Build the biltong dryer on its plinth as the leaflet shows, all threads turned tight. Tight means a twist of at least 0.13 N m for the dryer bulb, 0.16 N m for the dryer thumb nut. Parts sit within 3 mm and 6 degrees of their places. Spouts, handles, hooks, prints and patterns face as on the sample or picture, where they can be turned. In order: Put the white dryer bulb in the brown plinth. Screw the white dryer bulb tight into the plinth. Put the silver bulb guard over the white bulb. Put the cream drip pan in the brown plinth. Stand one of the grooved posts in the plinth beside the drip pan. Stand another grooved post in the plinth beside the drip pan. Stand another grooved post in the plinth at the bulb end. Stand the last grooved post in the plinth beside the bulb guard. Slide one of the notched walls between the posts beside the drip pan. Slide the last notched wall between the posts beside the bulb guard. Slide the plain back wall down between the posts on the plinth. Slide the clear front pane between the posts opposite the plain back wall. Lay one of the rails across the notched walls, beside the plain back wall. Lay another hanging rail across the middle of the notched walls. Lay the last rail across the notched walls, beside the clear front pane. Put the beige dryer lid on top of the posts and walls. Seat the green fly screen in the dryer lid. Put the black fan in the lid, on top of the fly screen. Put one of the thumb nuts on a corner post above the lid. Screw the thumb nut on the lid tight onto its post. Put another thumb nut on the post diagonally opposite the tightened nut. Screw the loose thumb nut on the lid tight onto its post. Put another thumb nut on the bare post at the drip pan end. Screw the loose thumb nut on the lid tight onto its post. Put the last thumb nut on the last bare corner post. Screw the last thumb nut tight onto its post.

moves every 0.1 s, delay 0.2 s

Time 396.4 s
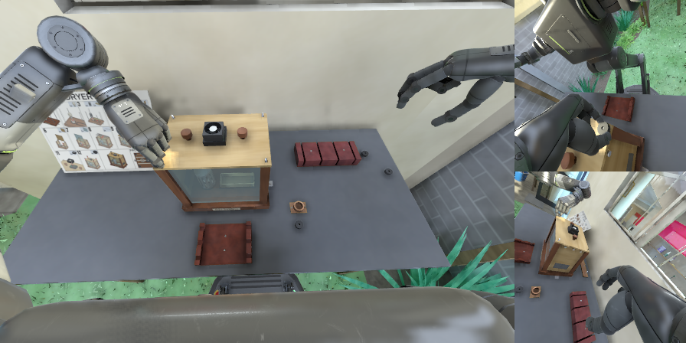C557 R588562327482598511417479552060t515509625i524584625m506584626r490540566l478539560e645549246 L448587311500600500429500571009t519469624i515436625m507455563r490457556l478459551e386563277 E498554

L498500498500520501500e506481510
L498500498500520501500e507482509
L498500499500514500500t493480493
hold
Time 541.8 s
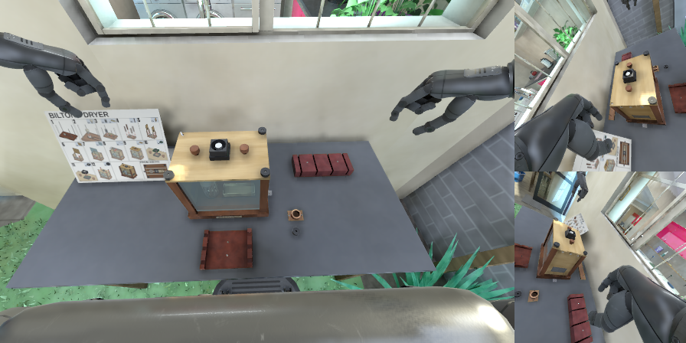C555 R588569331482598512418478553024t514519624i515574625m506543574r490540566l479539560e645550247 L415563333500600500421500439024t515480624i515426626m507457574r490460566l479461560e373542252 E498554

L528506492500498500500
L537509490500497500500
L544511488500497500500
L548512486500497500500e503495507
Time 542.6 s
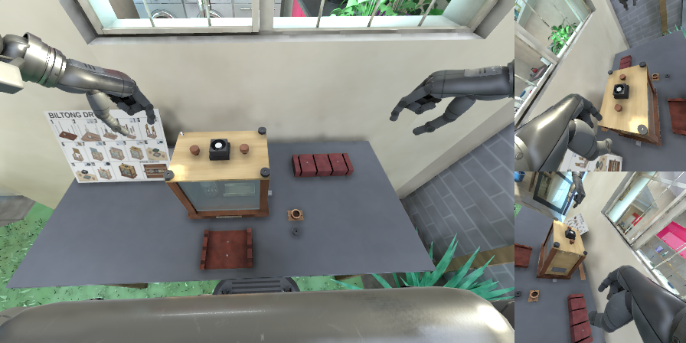C555 R588569331482598512418478553024t514519624i515574625m506543574r490540566l479539560e645550247 L443570326499600500425500433024t515480624i515426626m507457574r490460566l479461560e374541255 E498554

L549513486499496500500e515486529
L549513486500496499500
L549512486500496499500
L549513486500496499500
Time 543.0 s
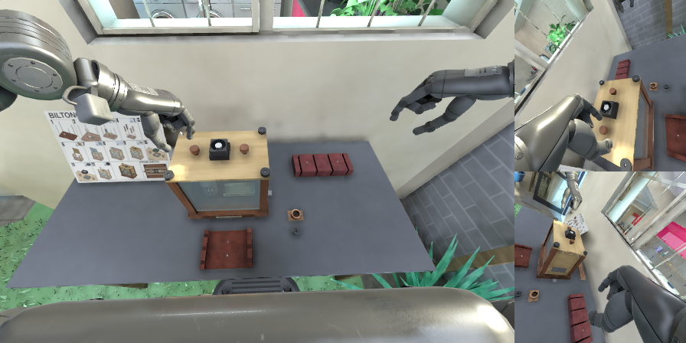C555 R588569331482598512418478553024t514519624i515574625m506543574r490540566l479539560e645550247 L465576320499600500429499430024t515480624i515426626m507457574r490460566l479461560e379537266 E498554

L548513486500496500500
L548512486500496500500e542487541
L549512486500496499500e548489540
L548512485500497499500e553491536
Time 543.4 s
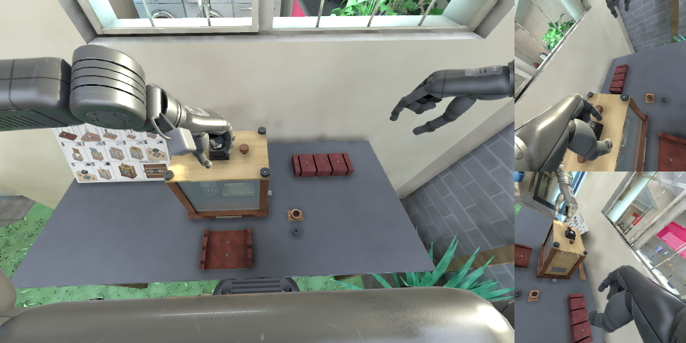C555 R588569330482598512418478553024t514519624i515574625m506543574r490540566l479539560e645550247 L486582314499600500433500426024t515480624i515426626m507457574r490460566l479461560e392532284 E498554

L548513485500497499500
L547513486500496499500
L548514486500496499500
L546516486500496500500
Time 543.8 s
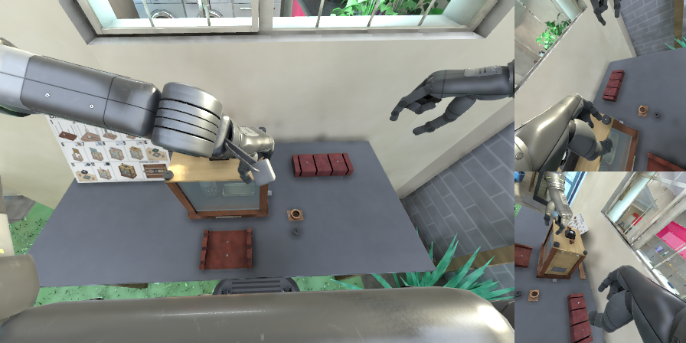C555 R588569330482598512418478553024t514519624i515574625m506543574r490540566l479539560e644550247 L508588308500600500437500423024t515480624i515426626m507457574r490460566l479461560e414528300 E498554

L543522487500496500500e560508514
L539529488500496500500e558514509
L530538490500496499500e547526507
L521545493500496499500e533548507
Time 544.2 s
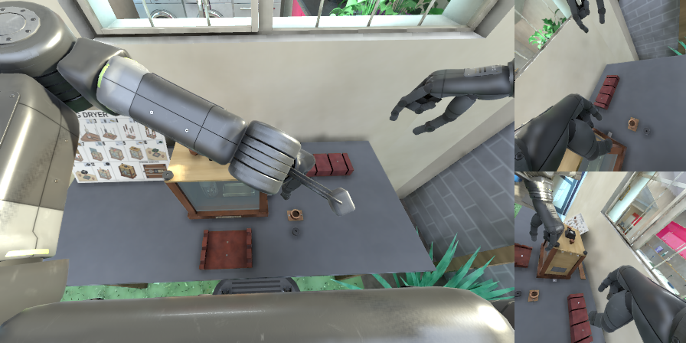C555 R588569330482598512418478553024t514519624i515574625m506543574r490540566l479539560e644550247 L529596303499600500442499419024t515480624i515426626m507457574r490460566l479461560e441530310 E498554

L511549496501496499500e519567505
L504551498501496499500e507575500
L500551499500496500500e500574493
L499551500500497500500e496571486
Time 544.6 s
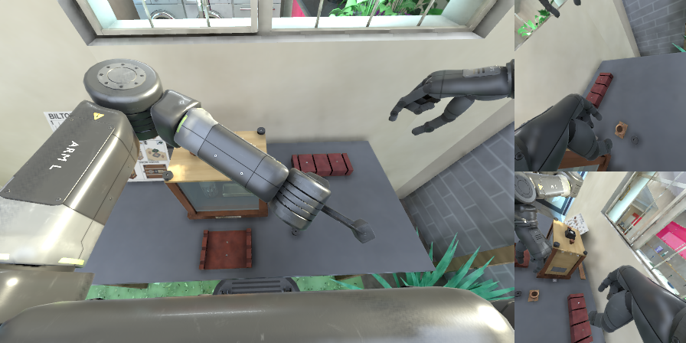C555 R587569330482598512418478553024t514519624i515574625m506543574r490540566l479539560e644550247 L540615300500600500447500415024t515480624i515426626m507457574r490460566l479461560e456550313 E498554

L499551500500497500500e494565481
L499551499500496500500e495558478
L499544499501497499500e496544480
L499536499501498499500e498529485
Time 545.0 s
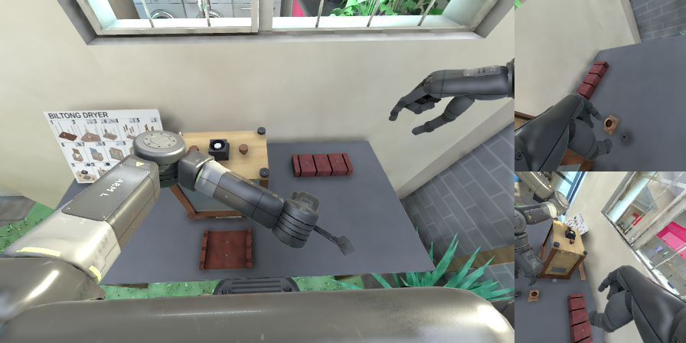C555 R587569330482598512418478553024t514519624i515574625m506543574r490540566l479539560e644550247 L540638300499600499451499413024t515480624i515426626m507457574r490460566l479461560e454581308 E498554

L499525500500498500500
L499515500
L499506500
hold
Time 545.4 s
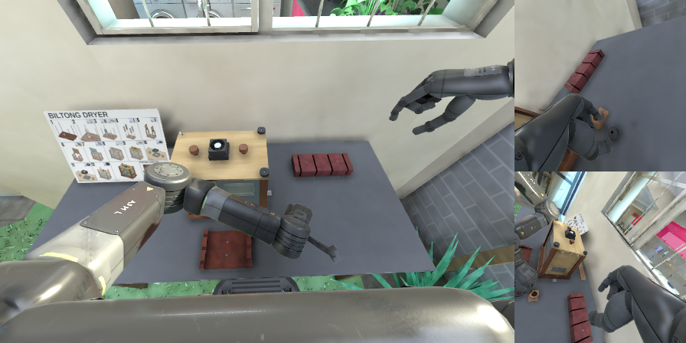C555 R587569330482598512418478553024t514519624i515574625m506543574r490540566l479539560e644550247 L540654300500600500455500411024t515480624i515426626m507457574r490460566l479461560e453595301 E498554

hold
L499499500
hold
L499502500
L499506500
L499511500
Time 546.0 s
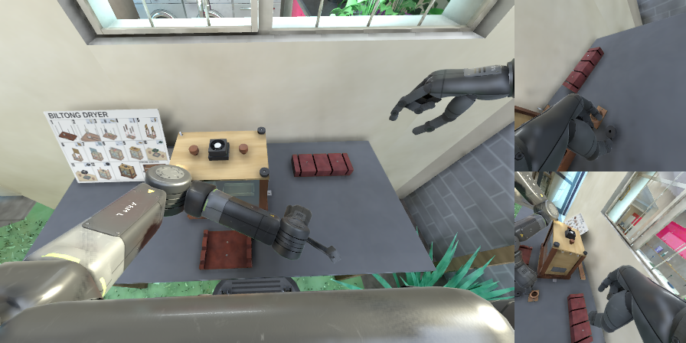C555 R587569330482598512418478553024t514519624i515574625m506543574r490540566l479539560e644550247 L540656300500600500455500411024t515480624i515426626m507457574r490460566l479461560e453596301 E498554

L499515500
L499515500
L499511500
L499506500
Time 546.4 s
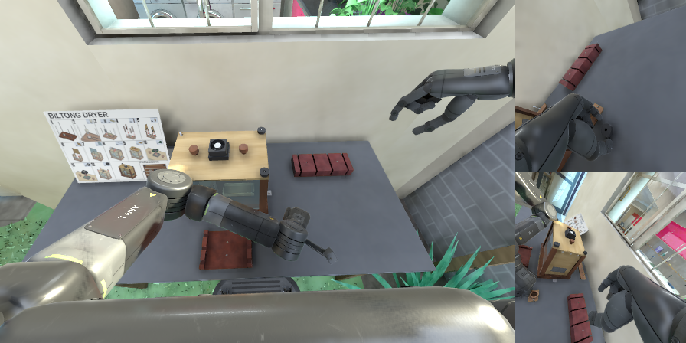C555 R587569330482598512418478553024t514519624i515574625m506543574r490540566l479539560e644550247 L540662300500600499455499411024t515480624i515426626m507457574r490460566l479461560e453598299 E498554

hold
L499500500
Lt499497500i500504500
Lt499495500i500506500
Li500506500
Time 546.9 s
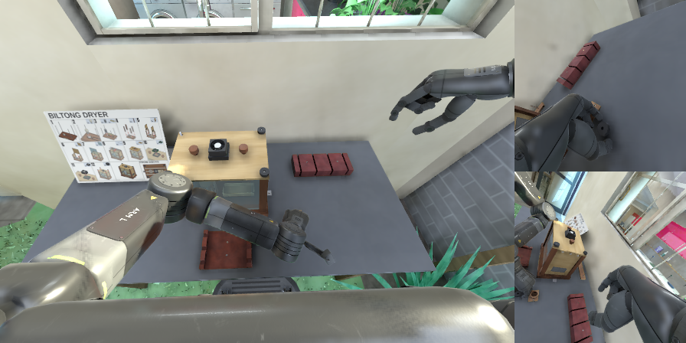C555 R587569330482598512418478553024t514519624i515574625m506543574r490540566l479539560e644550247 L540665300500600500455499411024t515480624i515426626m507457574r490460566l479461560e453600298 E498554

Lt500496500i500507500
Lt500496500i500506500
Lt500496500i500507500
Lt500496500i501507500
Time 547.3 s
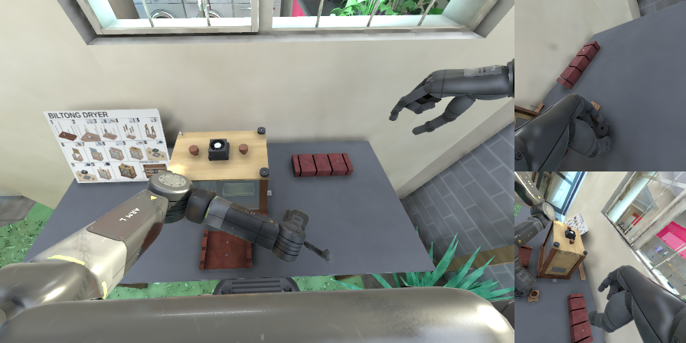C555 R587569330482598512418478553024t514519624i515574625m506543574r490540566l479539560e644550247 L540665300500600500455499411016t515476624i515432626m507457574r490460566l479461560e453600298 E498554

Lt500499500i500503499
Lt501494499i501506498m499500499r500500499l500500499
Lt501490498i501509497m500500497r500500497l501500497
Lt501490497
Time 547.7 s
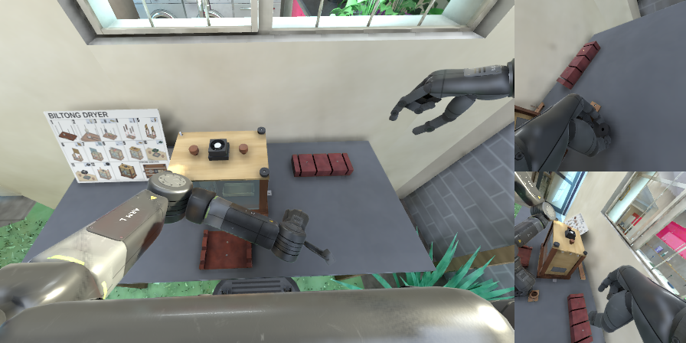C555 R587569330482598512418478553024t514519624i515574625m506543574r490540566l479539560e644550247 L540665300500600500455500411012t515474625i515437626m507457574r490460566l479461560e453600298 E498554

Lt501489497i501509497m500500497r500500497l501499497
Lm500500497r500500497l501499497
Lt501490498m500500497
Lm500500497r500500497l500500498
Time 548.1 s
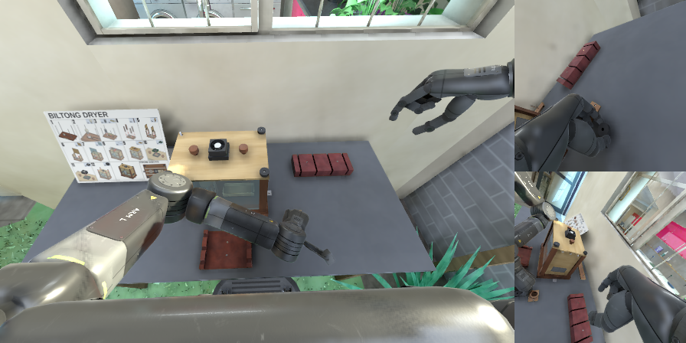C555 R587569330482598512418478553024t514519624i515574625m506543574r490540566l479539560e644550247 L540665300500600500455499411010t515473624i515438626m507456571r490460563l479461557e453600298 E498554

Le504495503
Lm500500497r500499497l500500498e508486509
L500499500e513477514
Le516472515
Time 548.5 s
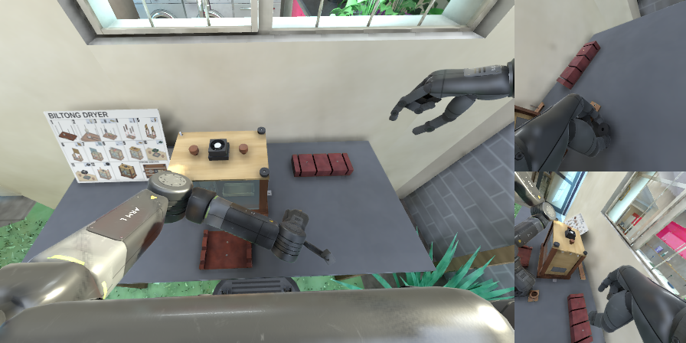C555 R587569330482598512418478553024t514519624i515574625m506543574r490540566l479539560e644550247 L540665300500600500455499411011t515473624i515438625m507456568r490460560l479460554e453599299 E498554

Lm500500497r499499498l500499499e517470514
Le517473511
hold
Lm500499499r500499499l500499499
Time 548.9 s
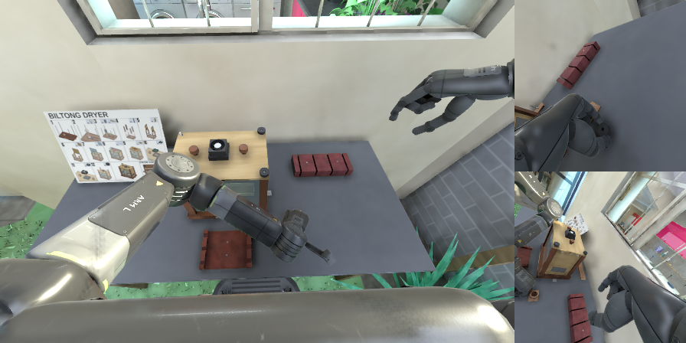C555 R587569330482598512418478553024t514519624i515574625m506543574r490540566l479539560e644550247 L540665300500600500455500411011t515473624i515438625m507456565r490459558l479460552e459588305 E498554

hold
L498499500
Le503498500
hold
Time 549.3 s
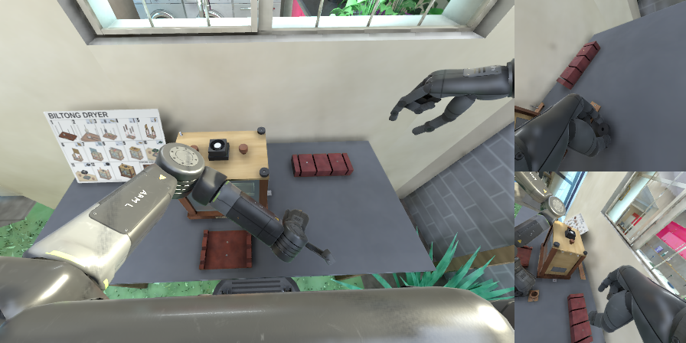C555 R587569330482598512418478553024t514519624i515574625m506543574r490540566l479539560e644550247 L540665300500600500455500411011t515473624i515438625m507455563r490458556l478459551e461584306 E498554

hold
L500497500
L500494500e497505499
L499488500e492508498
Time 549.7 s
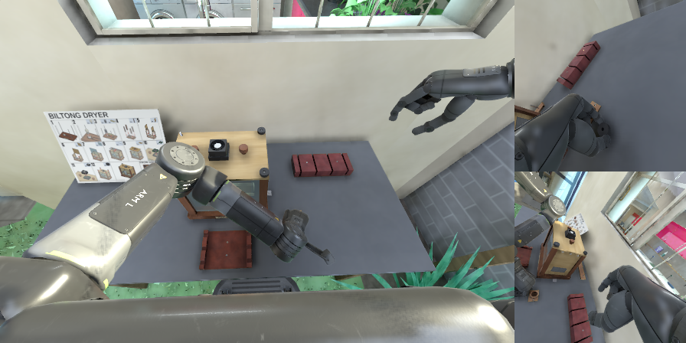C555 R587569330482598512418478553024t514519624i515574625m506543574r490540566l479539560e644550247 L540665300500600500455500411011t515473624i515438625m507455563r490458556l478458551e462584306 E498554

L498482499e490508498
L499473500e489506498
L499465500e488508497
L499458500e490507497
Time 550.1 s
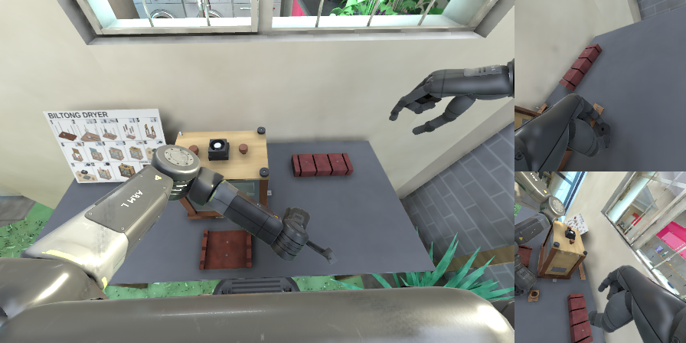C555 R587569330482598512418478553024t514519624i515574625m506543574r490540566l479539560e644550247 L540660300500600500455500411011t515473624i515438625m507455563r490458556l478458551e458586306 E498554

L499452499e494505498
L499449500e499499501
L499447500e504494503
L499446500e508487505
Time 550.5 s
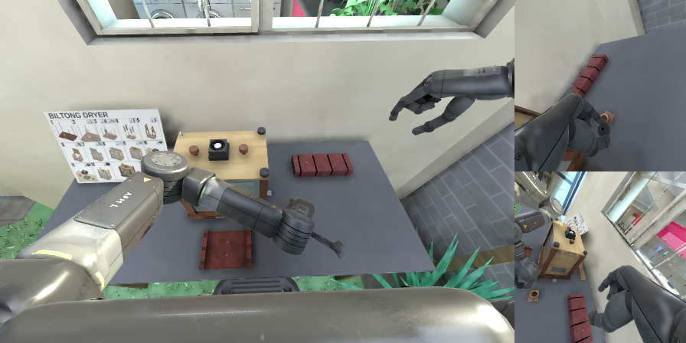C555 R587569330482598512418478553024t514519624i515574625m506543574r490540566l479539560e644550247 L540642300500600500455500411011t515473624i515438625m507455563r490458556l478458551e454588305 E498554

L499445500e510478509
L499445500e511460514
L497446501e507442517
L491447505e497432515
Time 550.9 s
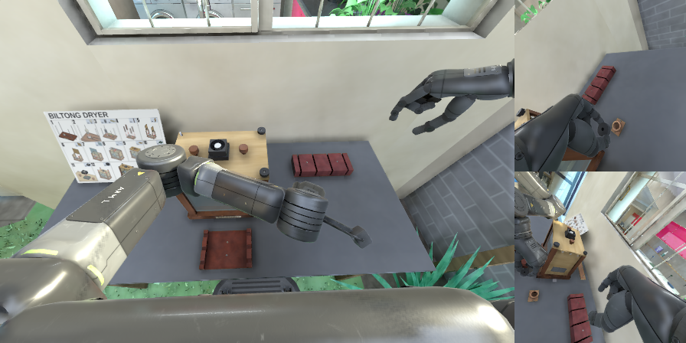C555 R587569330482598512418478553024t514519624i515574625m506543574r490540566l479539560e644550247 L540618300500600500455500411011t515473624i515438625m507455563r490458556l478458551e455583307 E498554

L484451509e484435510
L473460515e469455504
L463469521
L457481526
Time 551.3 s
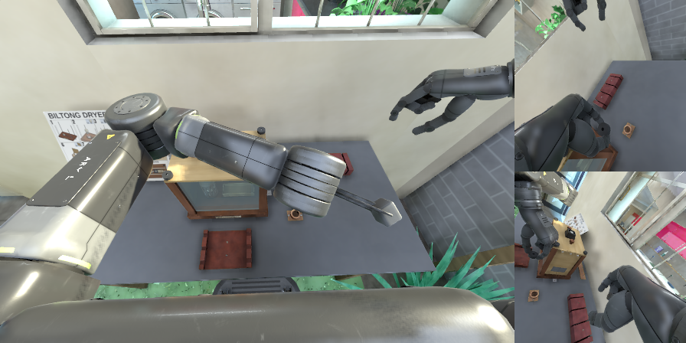C555 R587569330482598512418478553024t514519624i515574625m506543574r490540566l479539560e644550247 L536596302500600500455500411011t515473624i515438625m507455563r490458556l478458551e453556313 E498554

L455491528500500500500
L454497528
L454498527
L453499528
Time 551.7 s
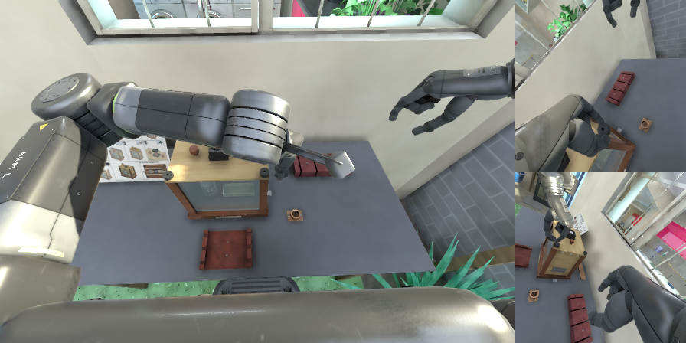C555 R587569330482598512418478553024t514519624i515574625m506543574r490540566l479539560e644550247 L519587312500600500455500411011t515473624i515438625m507455563r490458556l478458551e431551311 E498554

L454499528
L453499528
L454499527
L454498528
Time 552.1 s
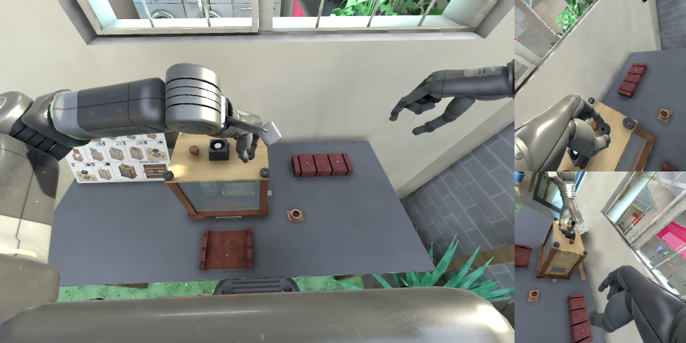C555 R588569330482598512418478553024t514519624i515574625m506543574r490540566l479539560e644550246 L498587324500600500455500411011t515473624i515438625m507455563r490458556l478458551e409554302 E498554

L454498528
L454498528
L453499528
L454499527
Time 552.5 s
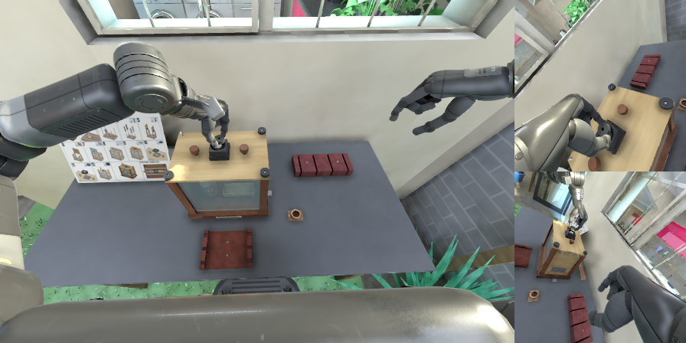C555 R588569331482598512418478553024t514519624i515574625m506543574r490540566l479539560e645550246 L478586336500600500455500411011t515473624i515438625m507455563r490458556l478458551e394556290 E498554

L455499527501500500500
L459501524
L463504521
L474512516
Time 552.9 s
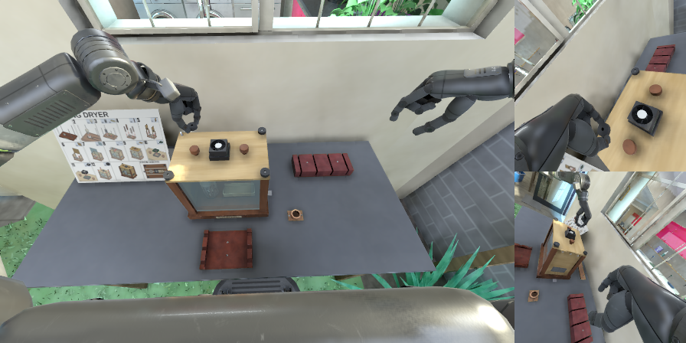C555 R588569331482598512418478553024t514519624i515574625m506543574r490540566l479539560e645550246 L458586348500600500455500411011t515473624i515438625m507455563r490458556l478458551e386557280 E498554

L484518510
L492519504
L497514501
L499509500
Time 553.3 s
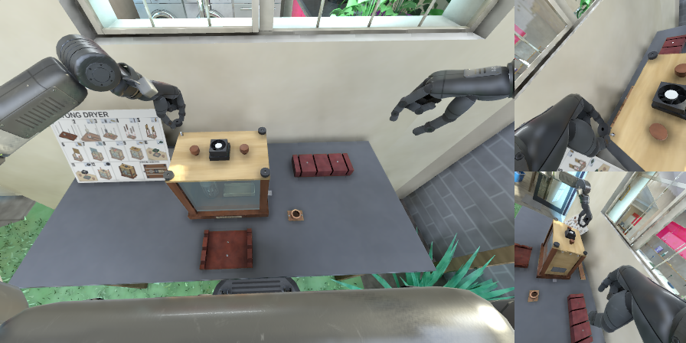C555 R588569330482598512418478553024t514519624i515574625m506543574r490540566l479539560e645550246 L446591355500600500455500411011t515473624i515438625m507455563r490458556l478458551e384559276 E498554

L499504500
hold
hold
hold
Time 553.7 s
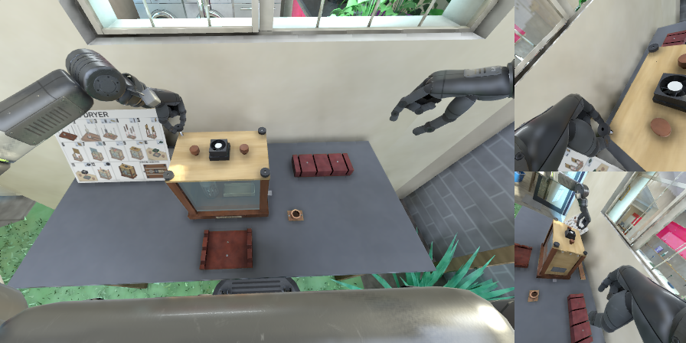C555 R588569331482598512418478553024t514519624i515574625m506543574r490540566l479539560e645550246 L445596356500600500455500411011t515473624i515438625m507455563r490458556l478458551e383561276 E498554

L500500499
L500502499
L499504499
L499505499
L500505500t502490498i501509498r500499500
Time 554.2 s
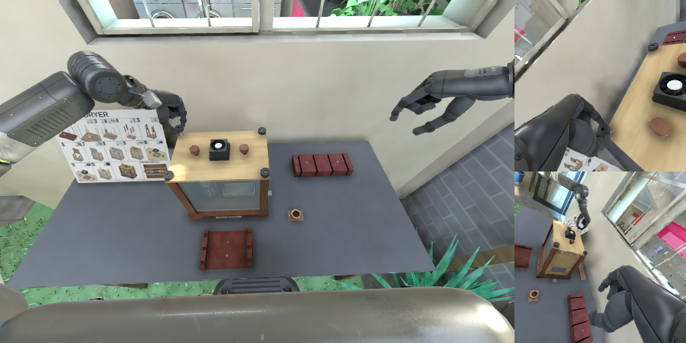C555 R588569331482598512418478553024t514519624i515574625m506543574r490540566l479539560e645550246 L445597355500600500455500411011t515473624i515438625m507455563r490458556l478458551e383561276 E498554

L500504500
L500504500
L499505499
hold
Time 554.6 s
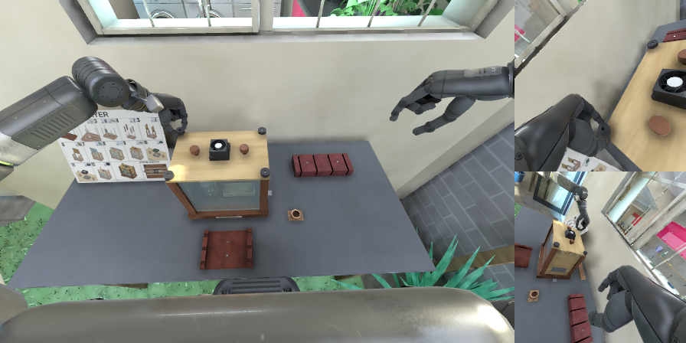C555 R588569331482598512418478553024t514519624i515574625m506543574r490540566l479539560e645550246 L445599355500600500455500411011t515472624i515437626m507455563r490457556l478458551e383562275 E498554

L500501499
L500499500
hold
hold
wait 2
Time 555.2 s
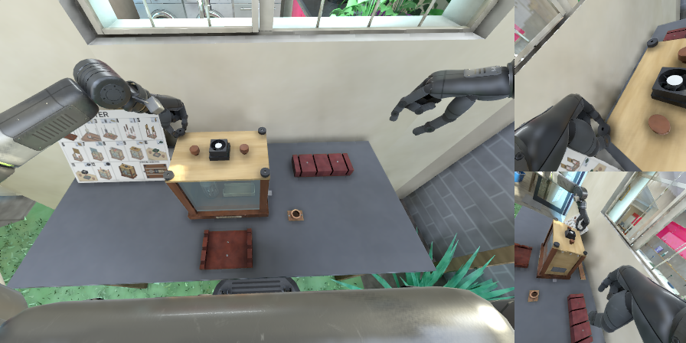C555 R588569331482598512418478553024t514519624i515574625m506543574r490540566l479539560e645550247 L445600356500600500455500411012t515473625i515436627m507455563r490457556l478458551e383563275 E498554

hold
Lt501495499i501505499
Lt500499500i500500501
Lt500501500i500499500
Lt500502500i500499500
Lt500502500i499498499
Lt501503500i500497500
Lt500507500i500491500m500501504r500502503l500501503
Lt500505500i500493500r500503504
Lt500502499i500495499m500502508r500502506l501502506
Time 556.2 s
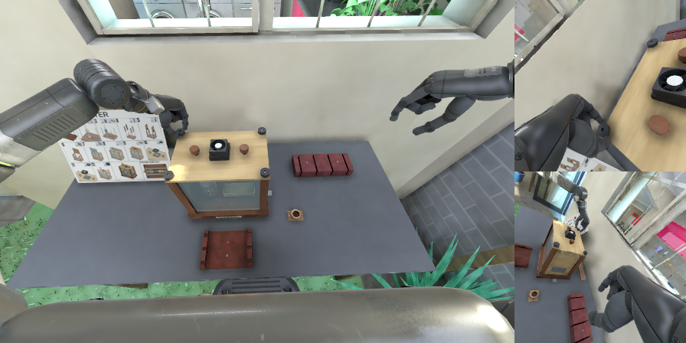C555 R588569330482598512418478553024t514519624i515574625m506543574r490540566l479539560e645550246 L445600355500600500455500411017t515476625i515434626m507455563r490457556l478458551e383563275 E498554

Lm499501507
Lt500499500m499500506l500500503
Lr500500502l500500502
L498500496m500499502r500500502l500500502
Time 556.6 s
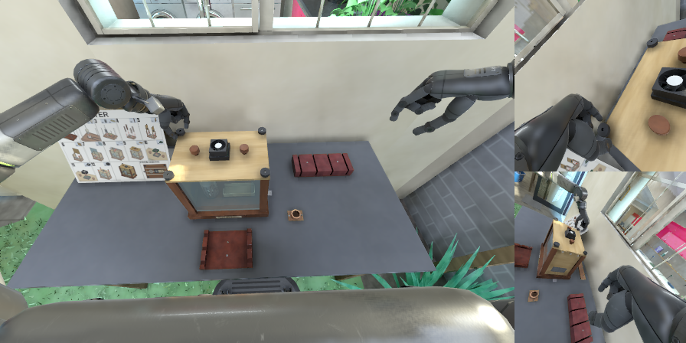C555 R588569331482598512418478553024t514519624i515574625m506543574r490540566l479539560e645550246 L445600355500600500455500411022t515479624i515427625m506457572r490460562l479461557e383563275 E498554

L495501491i500501500r500500502
L498501486r500500502
L505500483
L503500480499500500500
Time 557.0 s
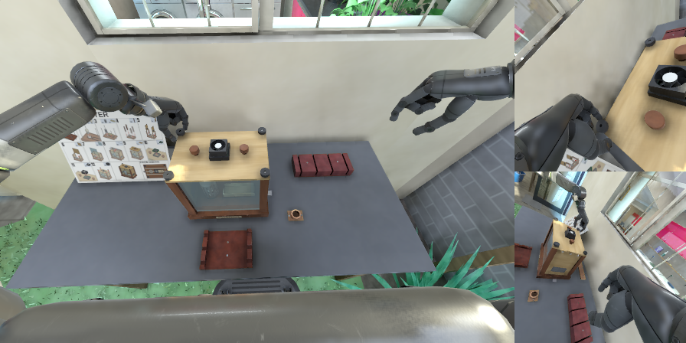C555 R588569330482598512418478553024t514519624i515574625m506543574r490540566l479539560e645550246 L444600353500600500455500411022t515479625i515426625m506457574r490460565l478461559e382563273 E498554

L493500478i501506500
L482499485i501507500
L475500499i500508499
L479500513
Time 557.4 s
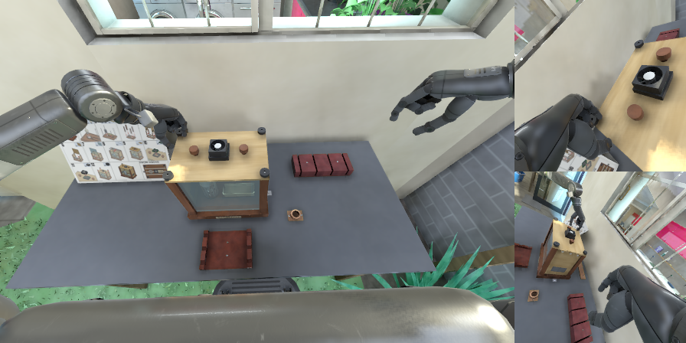C555 R588569330482598512418478553024t514519624i515574625m506543574r490540566l479539560e644550246 L444600345500600500455500411023t515479625i516425626m506456574r490460566l478461559e379562268 E498554

L492501523i498500500
L508500522
L518500512i498494501
L523500499i499491501
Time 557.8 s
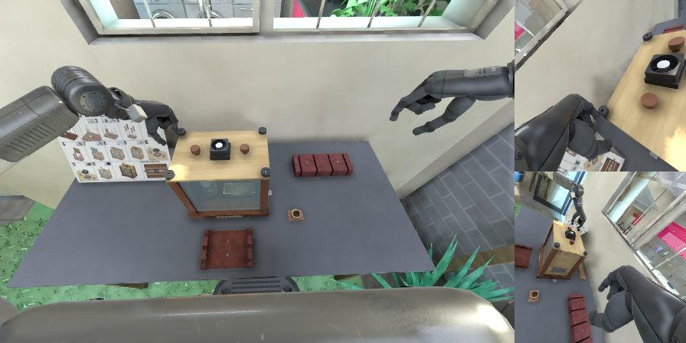C554 R588568331482598512418478553024t514519624i515574625m506543574r490540566l479539560e645550247 L439600351500600500455500410018t515479625i516436624m506456574r490460566l478461559e379562268 E498554

L524500486i499492501
L515500477i501500500
L497499475i502505500
L483499484i501508499
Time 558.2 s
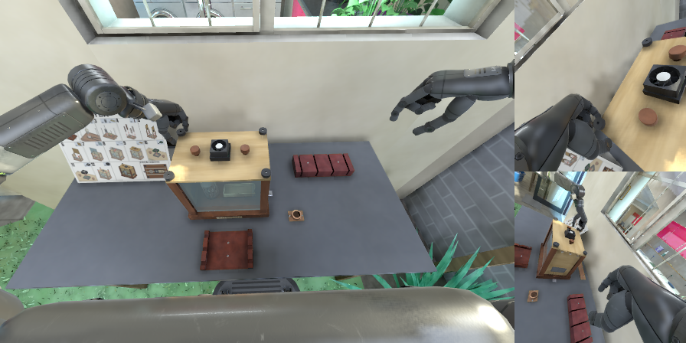C555 R588569330482598511418479553024t514519624i515574625m506543574r490540566l479539560e645550246 L446600349500600500456500410025t515479625i513421626m506456574r490460566l478461559e382563271 E498554

L474500500i501509499
L477500514i499507499
L492501523e505498511
L508501521i499499500
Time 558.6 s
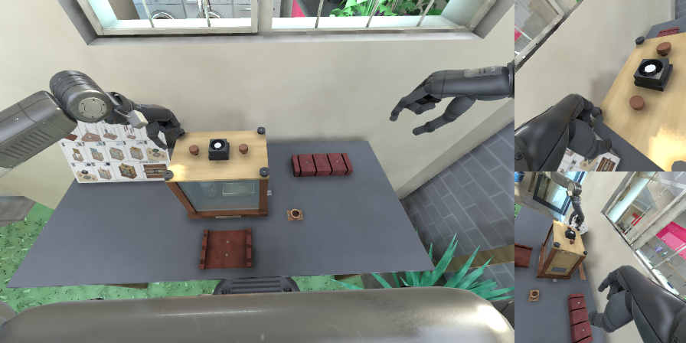C554 R588569331482598512418478553024t514519624i515574625m506543574r490540566l479539560e644550247 L439600346500600500455500411020t515479625i516431625m506456574r490460566l478461559e378562266 E498554

L519500511i499494501
L522499499i499492501
L523499486i500493501
L514500477i501501500
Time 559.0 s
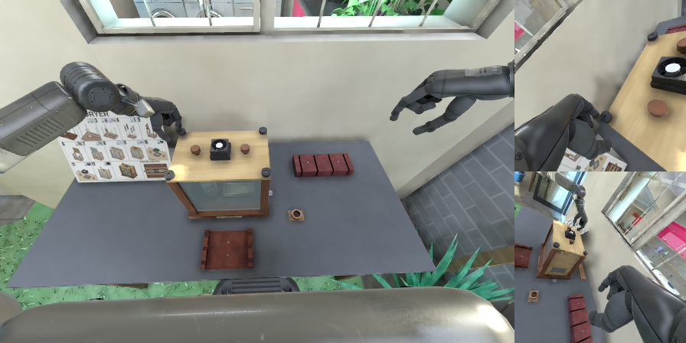C555 R588568330482598512418479553024t514519624i515574625m506543574r490540566l479539560e646550246 L442600353500600500456500410021t515479625i514429625m506456574r490460566l478461559e381562271 E498554

L497500475i502505500
L483499484i501507500
L474500499i500508499
L477500513i499506499
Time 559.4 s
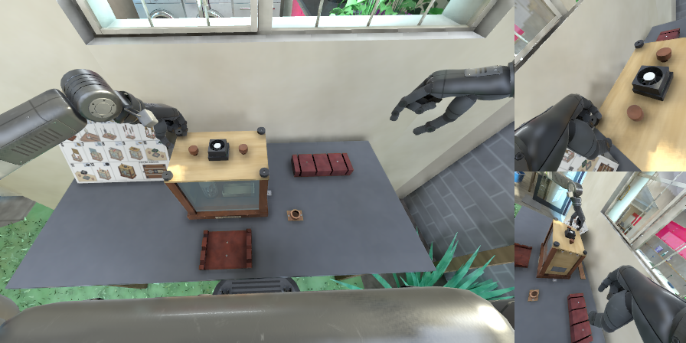C555 R588569330481598512418478553024t514519624i515574625m506543574r490540566l479539560e644550246 L444600345500600500455500411025t515479625i515422626m506456574r490460566l478461559e379562269 E498554

L491501523i498501500
L508501521i499499500
L519500511i499495501
L520500503i499492501
